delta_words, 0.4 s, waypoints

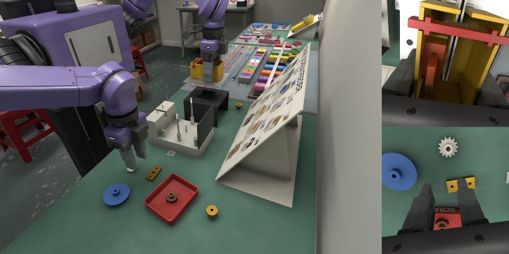R -162 390 393, 1 100 -1, 43 0 90, 32. L 60 297 695, 0 100 0, 43 0 90, 64. Base. Camera 1244, -3 60 80, 100 5 0

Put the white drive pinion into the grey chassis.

R left 30 down 14 away 26 tipaway 1 L up 1 tipaway 0 close 10 B500500500
